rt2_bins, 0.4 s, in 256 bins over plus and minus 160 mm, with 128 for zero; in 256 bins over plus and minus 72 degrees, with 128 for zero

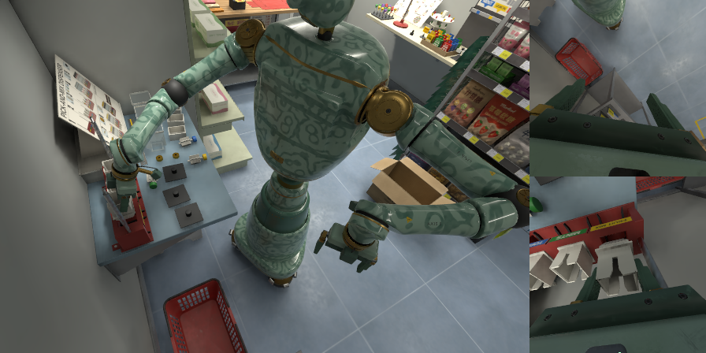R 599 -246 952, 32 -11 -94, 34 94 0, 55. L 295 357 1025, 0 -1 -100, -34 94 -1, 110. Base. Camera 679 347 1680, -52 -37 -77, -68 73 10

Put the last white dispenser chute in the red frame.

0 131 127 127 128 129 129 150 128 128 128 128 128 128 0 128 128 128
